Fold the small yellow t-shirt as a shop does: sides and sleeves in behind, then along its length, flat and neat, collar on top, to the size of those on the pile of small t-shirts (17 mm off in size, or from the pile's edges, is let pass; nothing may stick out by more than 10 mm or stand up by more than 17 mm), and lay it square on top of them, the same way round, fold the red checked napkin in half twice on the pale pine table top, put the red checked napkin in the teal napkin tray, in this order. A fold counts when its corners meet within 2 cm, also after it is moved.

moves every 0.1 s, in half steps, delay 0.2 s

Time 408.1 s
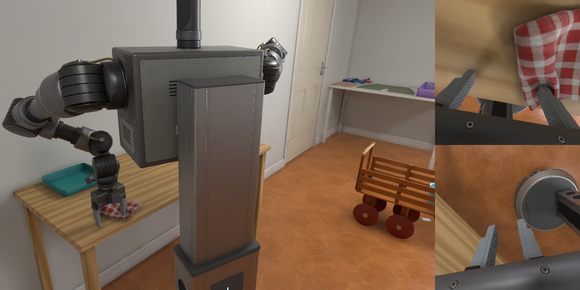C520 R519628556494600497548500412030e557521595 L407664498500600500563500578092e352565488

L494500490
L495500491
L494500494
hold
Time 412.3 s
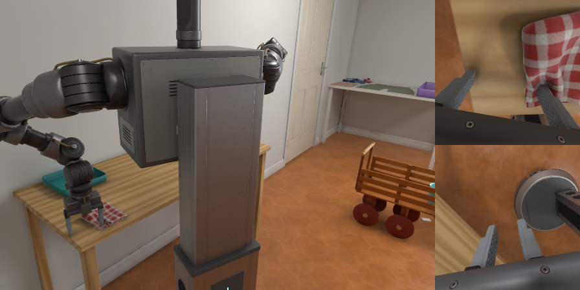C520 R519628556494600497548500412030e557521595 L388665485500600500582500557093e339561466

L493502495500504500500
L495502496
hold
L499502498499500503500
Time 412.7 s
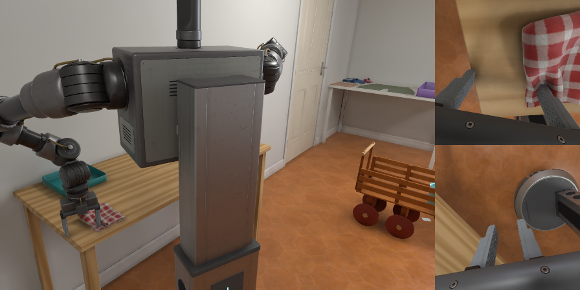C520 R519628557494600497548500412030e557521595 L387665484500600500584500555093e338560464

hold
hold
hold
hold
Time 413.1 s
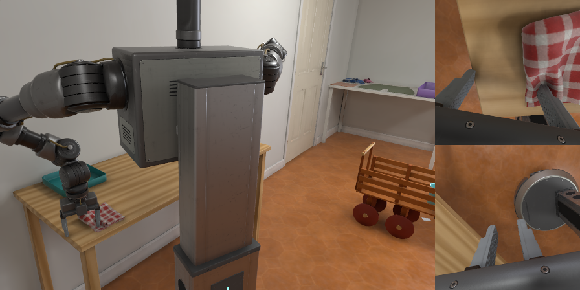C520 R519628557494600497548500412030e557521595 L387665483500600500584500555092e338560464

L498502497
L495502496
L493502492
L491502489
L487502484499502498500
